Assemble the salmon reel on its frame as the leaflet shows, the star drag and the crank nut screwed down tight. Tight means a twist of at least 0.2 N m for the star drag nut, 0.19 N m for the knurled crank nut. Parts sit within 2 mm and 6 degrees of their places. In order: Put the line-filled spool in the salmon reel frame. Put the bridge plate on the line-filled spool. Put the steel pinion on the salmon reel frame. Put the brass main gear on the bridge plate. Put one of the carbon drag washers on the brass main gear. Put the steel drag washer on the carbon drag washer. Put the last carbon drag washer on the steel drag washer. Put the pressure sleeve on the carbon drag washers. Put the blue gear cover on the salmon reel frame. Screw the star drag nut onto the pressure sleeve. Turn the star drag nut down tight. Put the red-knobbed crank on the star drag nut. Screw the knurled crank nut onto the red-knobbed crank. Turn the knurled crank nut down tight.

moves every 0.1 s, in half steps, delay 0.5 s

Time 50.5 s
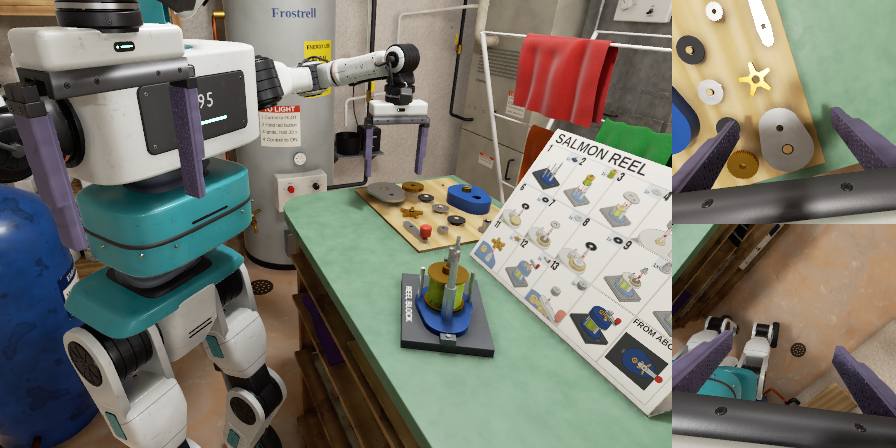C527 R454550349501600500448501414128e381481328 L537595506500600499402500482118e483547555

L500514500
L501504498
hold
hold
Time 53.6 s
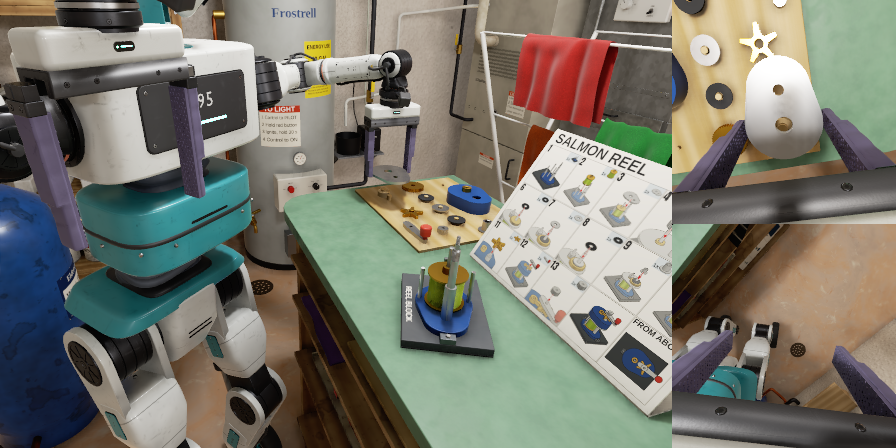C527 R454550349501600500448500414128e381481328 L535600517500600500405500467095e473545557

L511464397498512499500
L513464398498512499500
L513464400498512499500
L511464399500510500500e571464424
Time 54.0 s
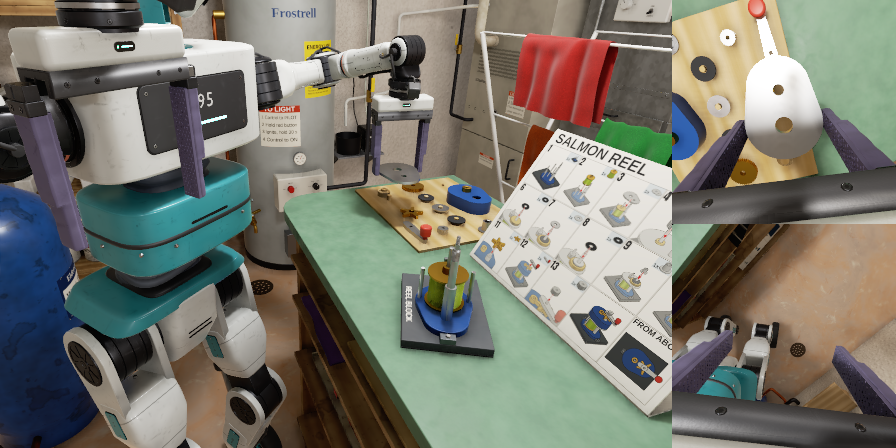C527 R454550349501600500448500414128e381481328 L538590493500600501403500477095e492541552

L511466397500510500500e563462420
L514468396498512499500e557468414
L512474395498512499500
L512478395498512499500
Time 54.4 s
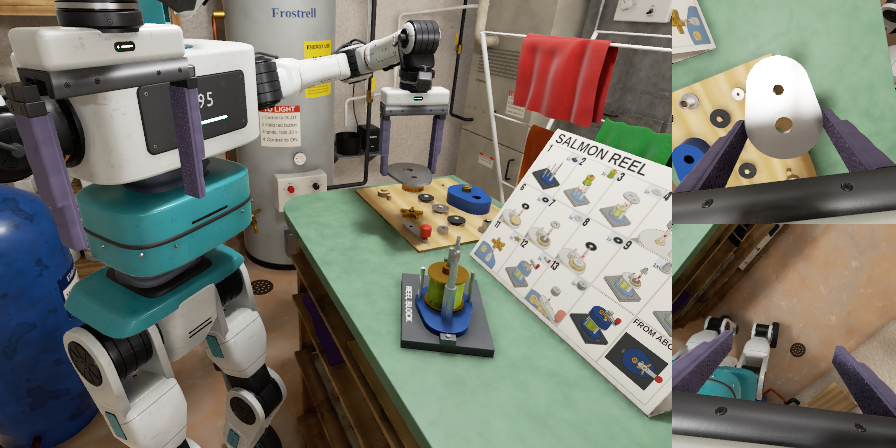C527 R454550349501600500448500414128e381481328 L541583473500600500401500485095e512535540

L512482395498512499500
L512486394498512499500
L512490394499512498500
L512492394499514498500
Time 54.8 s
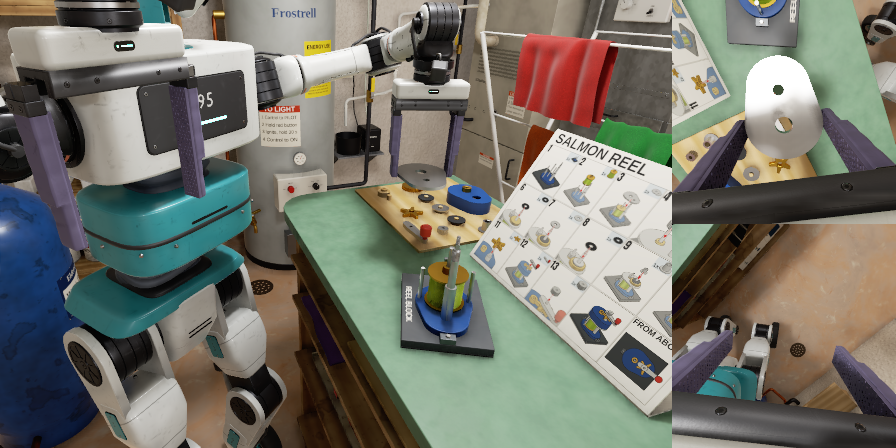C527 R454550349501600500448500414128e381481328 L543575448500600501400500494095e526527521

L513496400498512499500
L513500408498510499500
L510506432499508498500
L505516466
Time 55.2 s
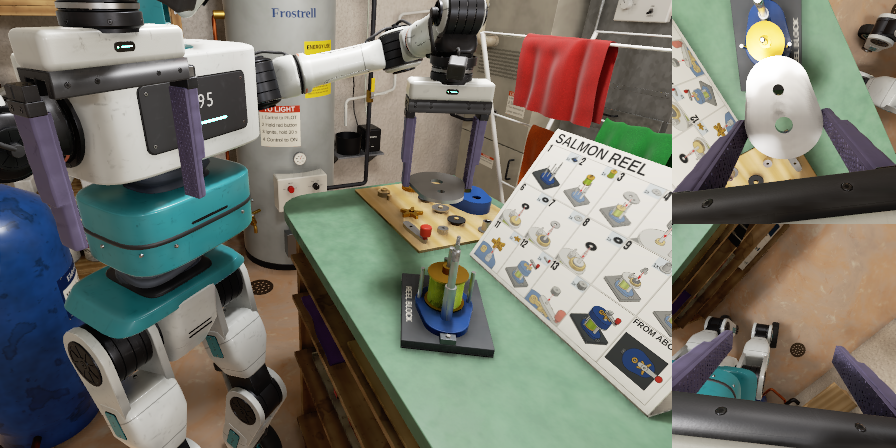C527 R454550349501600500448500414128e381481328 L546571427499600501400499502095e535523499

L503518490
hold
hold
hold
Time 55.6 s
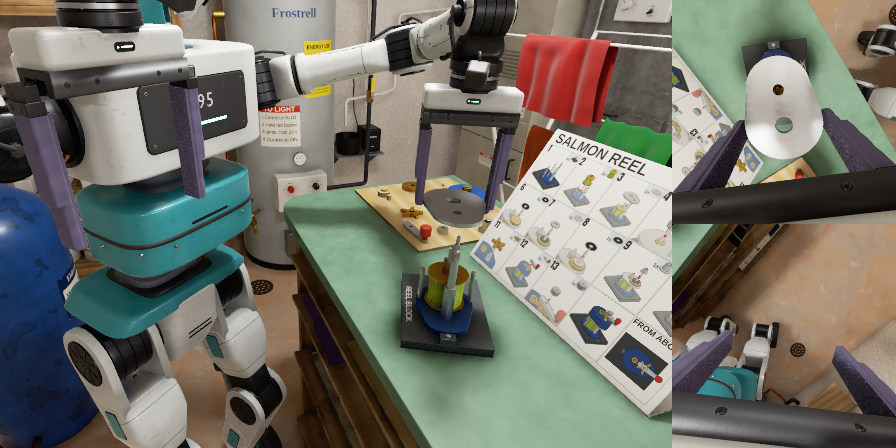C527 R454550349501600500448500414128e381481328 L548570405499600501401499511095e536521477

L502510501
L502522501
L500530500e502508509
L499532502
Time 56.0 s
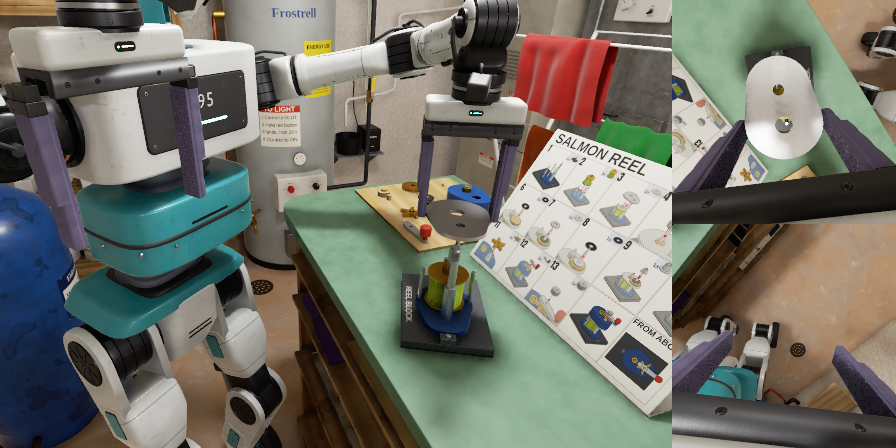C527 R454550349501600500448500414128e381481328 L549573401500600500401500513095e536522473

L500528500
L500524500
L498526499498502499500
L500532500
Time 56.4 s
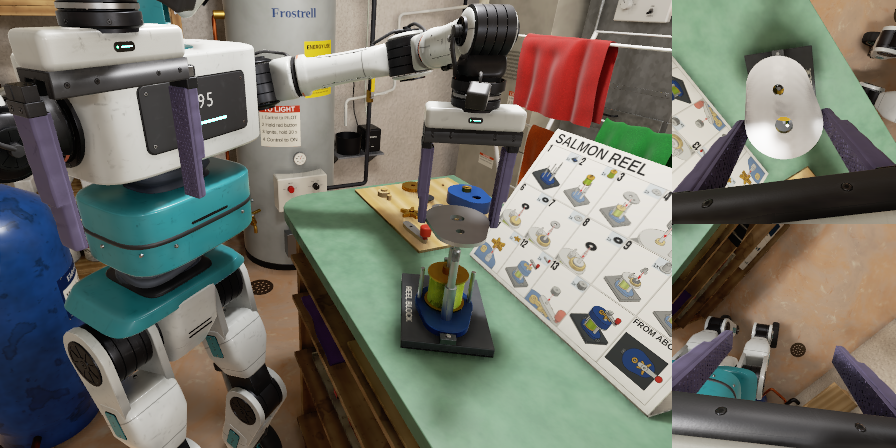C527 R454550349501600500448501414128e381481328 L549577401500600500401500513095e536523473

L500542500
L500550500
L500544500
L500532500
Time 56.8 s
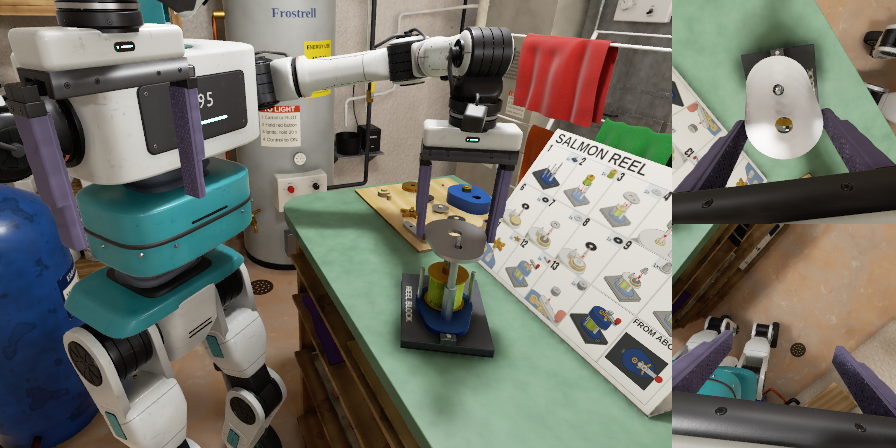C527 R454550349501600500448501414128e381481328 L549583401500600500401500513095e537525474

L500520500
L500516500
L500514500
L500512500
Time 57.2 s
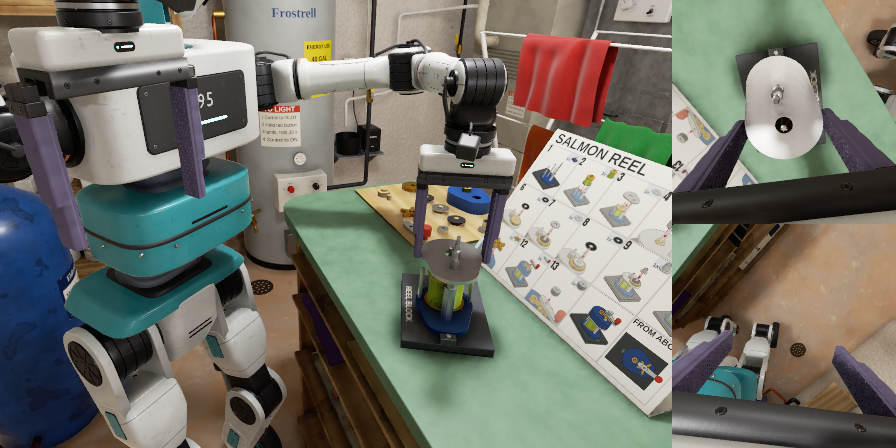C527 R454550349501600500448501414128e381481328 L549593401500600500401500513095e538530475

hold
hold
L500500500
hold
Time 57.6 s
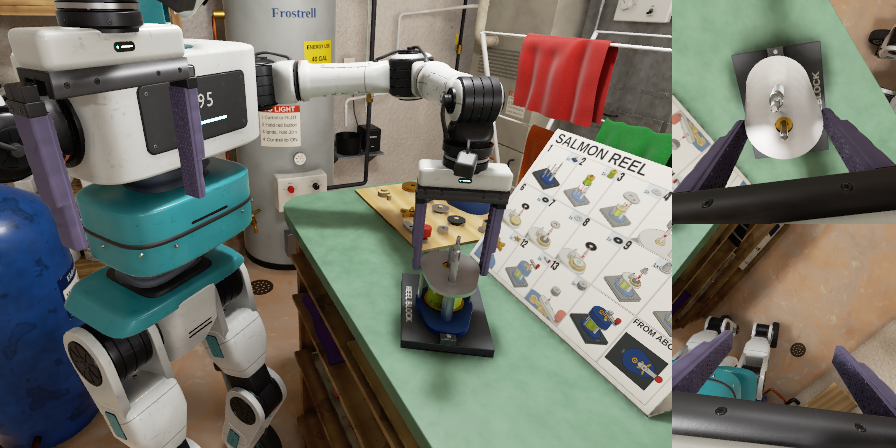C527 R454550349501600500448501414128e381481328 L549598401500600500401500513095e538532475

hold
hold
L500500500500500500512
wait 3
L500496500
L500486500
L500470500
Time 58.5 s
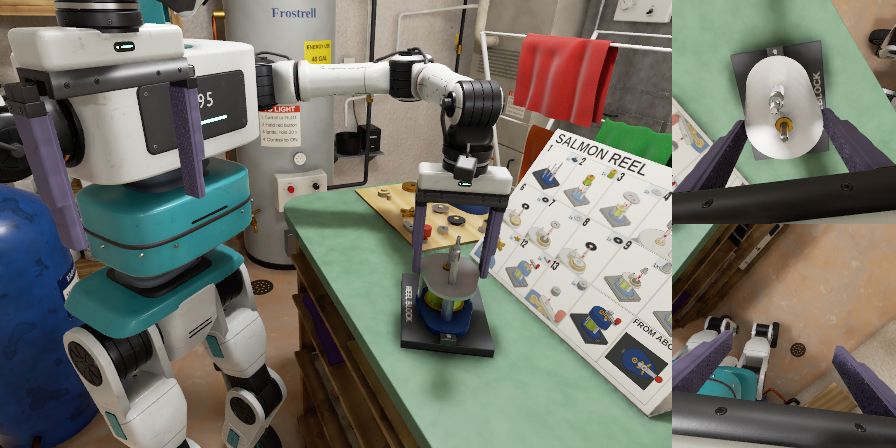C527 R454550349501600500448501414128e381481328 L549598401500600500401500513095e538533475

L500446500
L500426500
L500416500
L500416506
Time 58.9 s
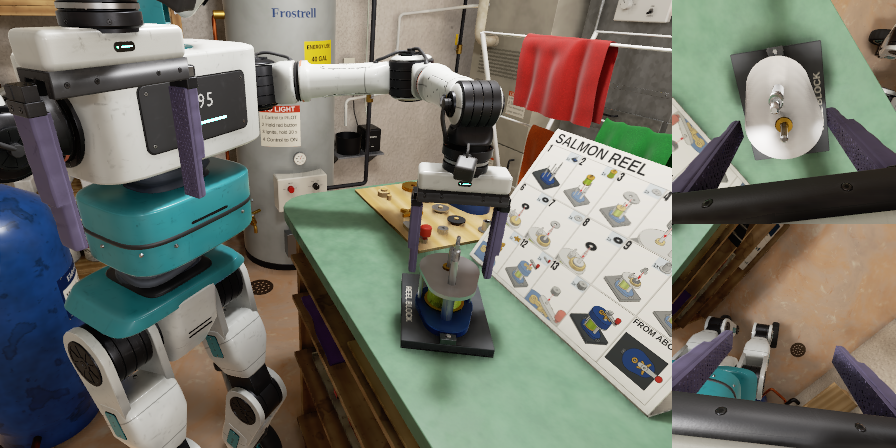C527 R454550349501600500448501414128e381481328 L549598401500600500401500514107e538533475

L500422523
L501440548
L503472580
L506498601
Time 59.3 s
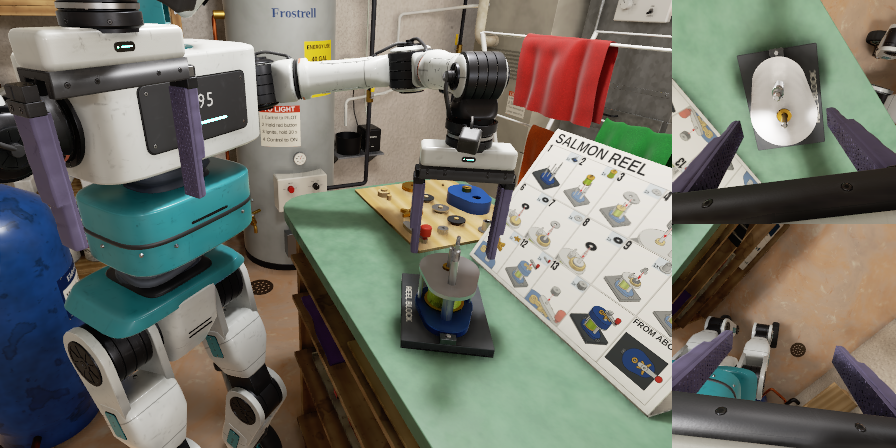C527 R454550349501600500448501414128e381481328 L549587401500600499401500514107e537528475

L505508609
L508510608
L512510607
L521514605e472512588
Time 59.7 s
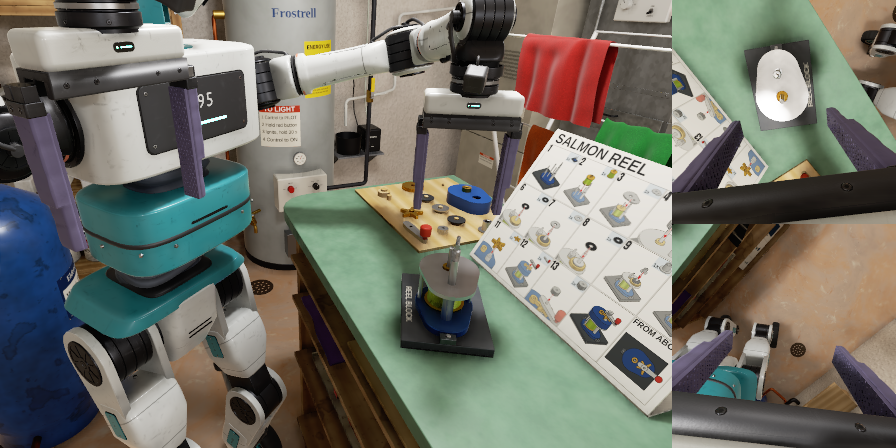C527 R454550349501600500448501414128e381481328 L549572404500600499401500514107e536521478

L533518600
L548522592
L562526583
L573530574
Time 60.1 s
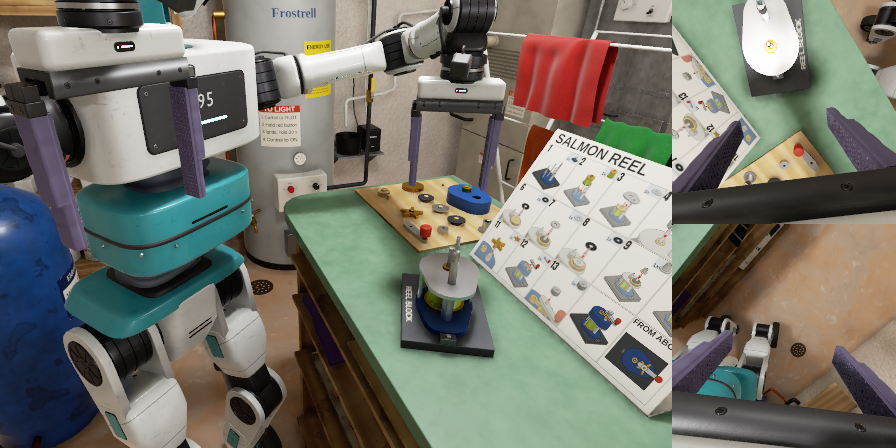C527 R454550349501600500448501414128e381481328 L550571429501600499401501514107e535524500

L580534563
L584534558
L586534557
L586536557
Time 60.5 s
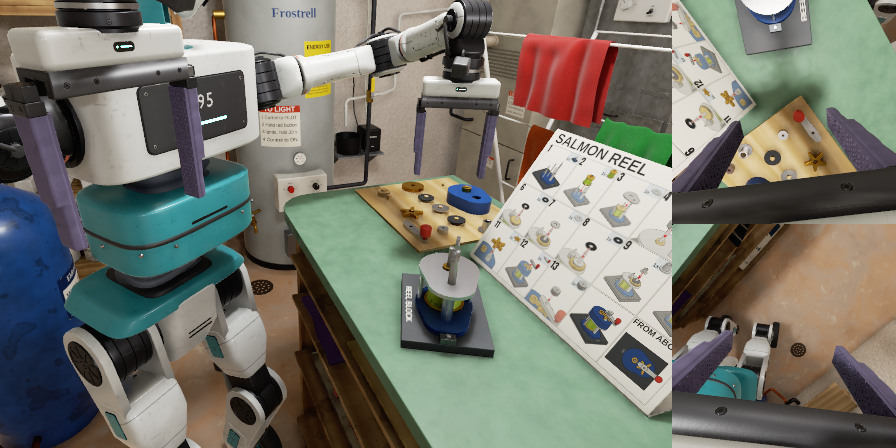C527 R454550349501600500448501414128e381482328 L558575451500600499401500514107e528528518

L587534555
L583536552
L578544548
L566554539
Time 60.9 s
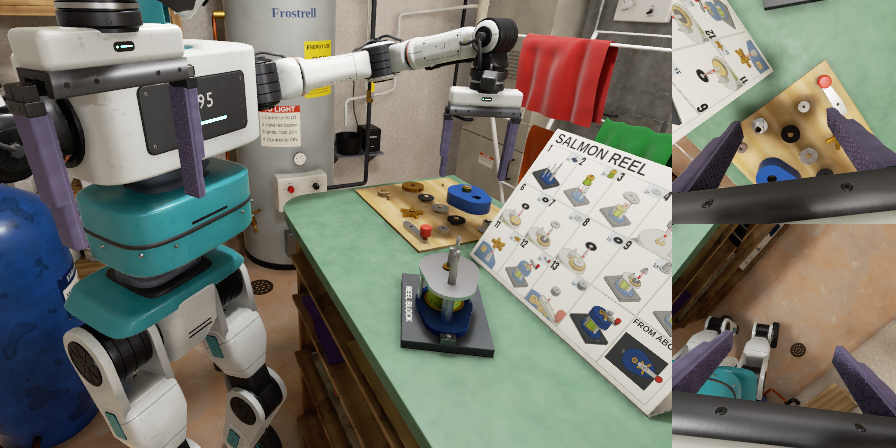C527 R454550349501600500448501414128e381482328 L575582466499600499401499514107e527532521

L545562525
L525560513
L511546505
L504528499
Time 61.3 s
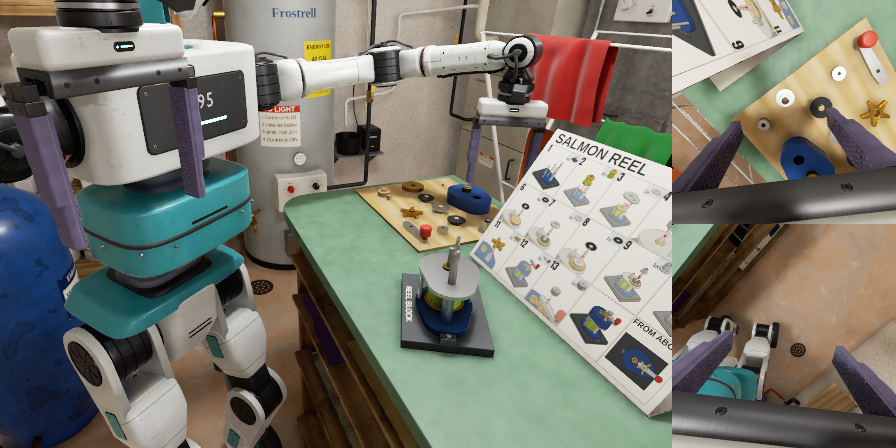C527 R454550349501600500448501414128e381482328 L593590478499600499401499514107e530534516

Re500498500 L501512498e500496500
hold
hold
hold
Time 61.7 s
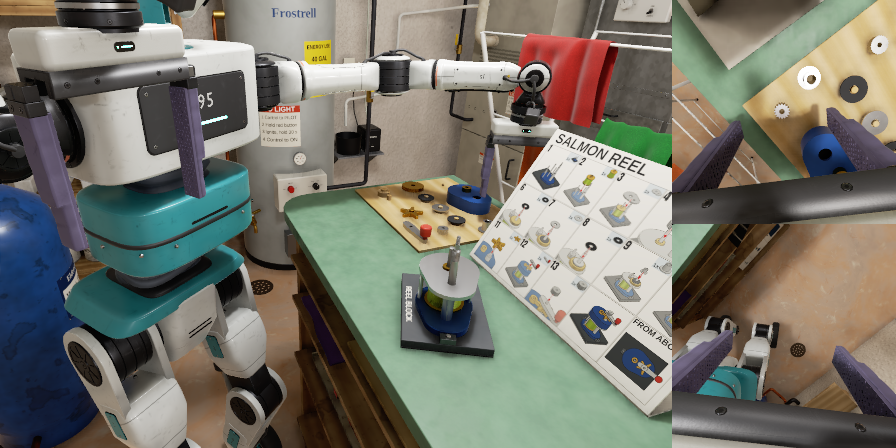C527 R454550349501600500448501414128e381482328 L603602485499600499401499514107e533538510

L500512500500498500460
L500526500500500500460
L500538500500500500460
L500542500500500500460
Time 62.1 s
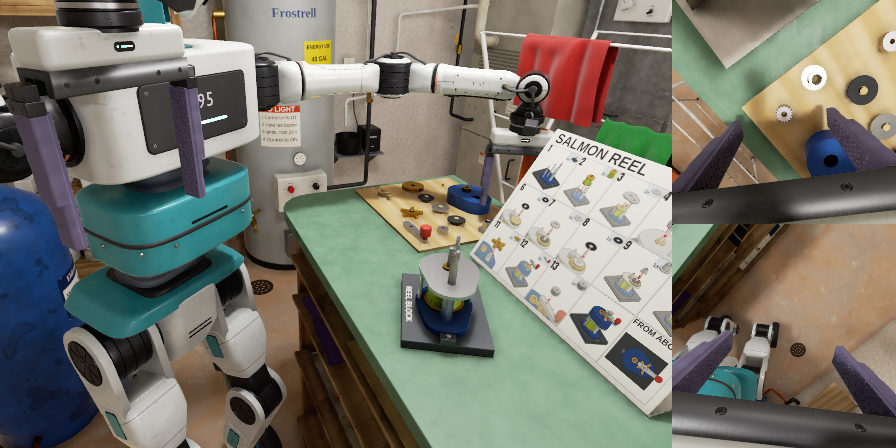C527 R454550349501600500448501414128e381481328 L604606485500600500401500514107e533538510

L500538500500500500466
L500528500
L500516500
hold
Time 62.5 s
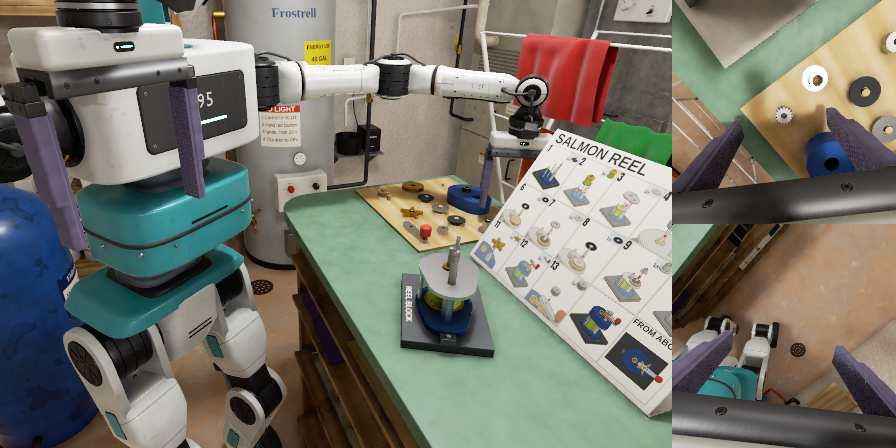C527 R454550349501600500448501414128e381481328 L604609485500600500401500513097e533539510

hold
hold
hold
hold
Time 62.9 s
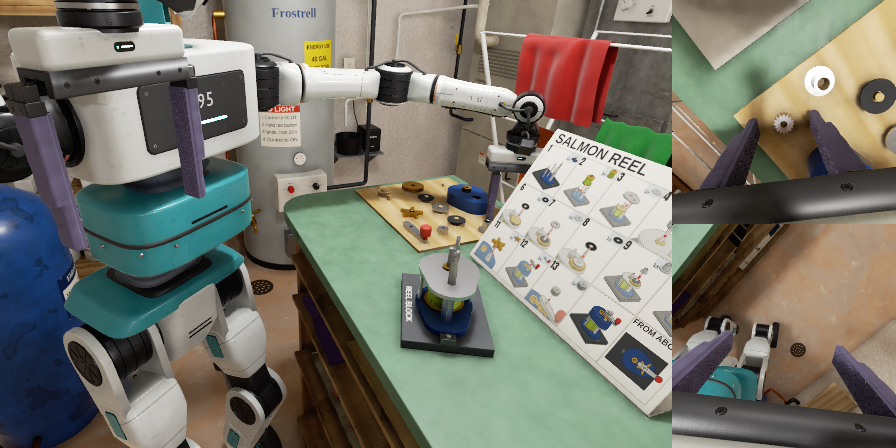C527 R454550349501600500448501414128e381481328 L604617485500600500401500513053e533542509

L500500500500500500468
hold
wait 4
L500494500
L500482500
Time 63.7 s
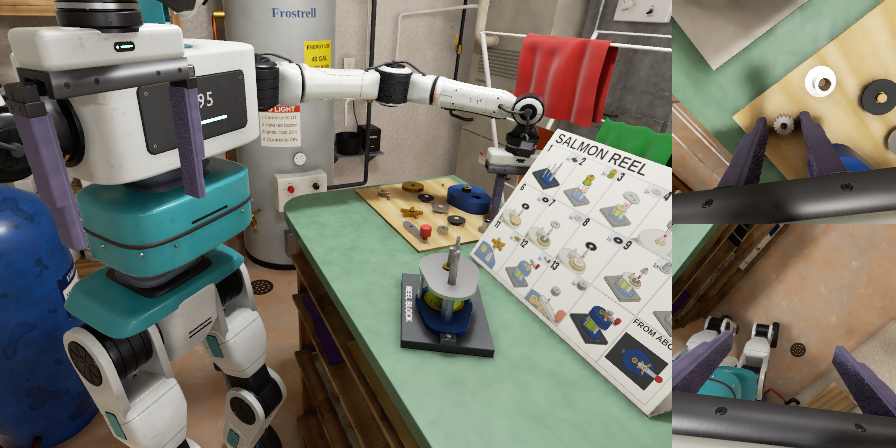C527 R454550349501600500448501414128e381481328 L604617485500600500401500513042e533542509

L501462498
L499440498
L491426489
L480420476
